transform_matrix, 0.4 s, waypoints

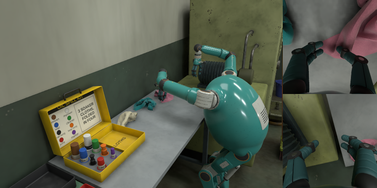R 400 -358 1048, -1 0 -100, 16 99 0, 59, tips 0 -38 146, 12 38 147, -12 37 147. L 582 -68 879, 0 0 -100, 4 -100 0, 34, tips 0 26 145, 12 -25 147, -12 -25 147. Base. Camera -412 1448 1643, 59 -72 -37, -79 -61 -6
right matrix: -0.987 0.160 -0.006 0.400 0.160 0.987 0.000 -0.358 0.006 -0.001 -1.000 1.048; gripper: 0.059; thumb: 0.000 -0.038 0.146; index: 0.012 0.038 0.147; middle: -0.012 0.037 0.147
left matrix: 0.999 0.036 0.001 0.582 0.036 -0.999 -0.002 -0.068 0.001 0.002 -1.000 0.879; gripper: 0.034; thumb: 0.000 0.026 0.145; index: 0.012 -0.025 0.147; middle: -0.012 -0.025 0.147
base: 0.000 0.000 0.000

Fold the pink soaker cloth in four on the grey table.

right matrix: -0.987 0.160 -0.006 0.400 0.160 0.987 0.000 -0.358 0.006 -0.001 -1.000 1.047; index: 0.012 0.037 0.147; middle: -0.012 0.038 0.147
left matrix: 0.999 0.036 0.003 0.582 0.036 -0.999 -0.003 -0.068 0.002 0.003 -1.000 0.874; index: 0.012 -0.026 0.147; middle: -0.012 -0.026 0.147
